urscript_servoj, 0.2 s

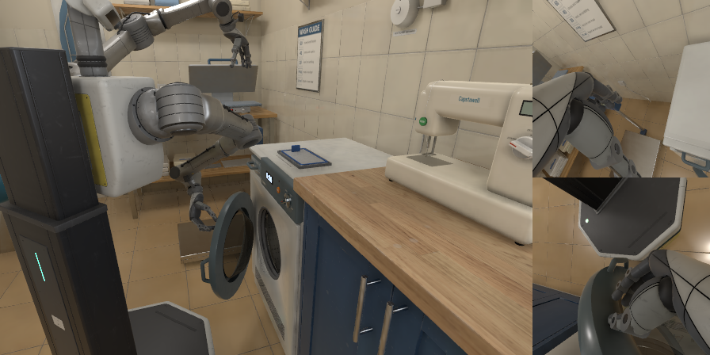R joints 75 10 -109 96 96 -88 -6, 374 -81 632, -3 -94 -34, -49 32 -81, 20, tips 16 33 135, 25 69 135, 7 69 135, -11 69 132. L joints 119 33 -77 56 -93 85 -131, 698 -39 1223, 0 0 -100, -100 0 0, 104, tips 9 10 133, 25 -112 135, 6 -113 135, -11 -113 131. Torso joints 613. Camera -444 -735 1211, 83 42 -35, 45 -89 0
servoj([1.3138, 0.1817, -1.9041, 1.6777, 1.6836, -1.5274, -0.1006]) # right
rq_move(207) # right
set_thumb([0.016, 0.033, 0.135]) # right
set_index([0.025, 0.069, 0.135]) # right
set_middle([0.007, 0.069, 0.135]) # right
set_ring([-0.011, 0.069, 0.132]) # right
servoj([2.0821, 0.5798, -1.3412, 0.9722, -1.6153, 1.4884, -2.2921]) # left
rq_move(0) # left
set_thumb([0.009, 0.010, 0.133]) # left
set_index([0.025, -0.112, 0.135]) # left
set_middle([0.006, -0.113, 0.135]) # left
set_ring([-0.011, -0.113, 0.131]) # left
set_torso([0.613])

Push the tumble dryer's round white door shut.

servoj([1.3144, 0.2485, -1.9388, 1.7536, 1.6354, -1.5136, -0.1233]) # right
rq_move(205) # right
set_index([0.024, 0.069, 0.136]) # right
set_middle([0.007, 0.070, 0.135]) # right
servoj([2.0824, 0.5788, -1.3414, 0.9707, -1.6154, 1.4888, -2.2927]) # left
